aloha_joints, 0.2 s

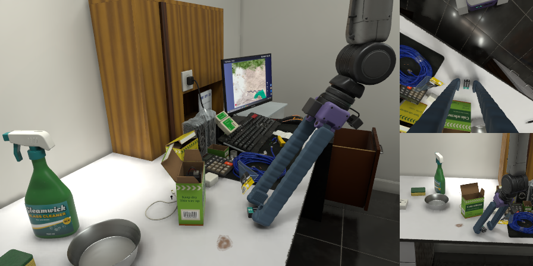R joints 18 48 135 0 -33 0, 677 -204 29, 47 -15 -87, 30 95 0, 55. Torso joints 206. Camera 981 312 449, -26 -90 -34, -96 28 -3
[0.307, 0.844, 2.356, -0.005, -0.574, 0.000, 0.29, 0.206]

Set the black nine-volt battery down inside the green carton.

[0.307, 0.852, 2.352, -0.004, -0.579, -0.001, 0.24, 0.205]
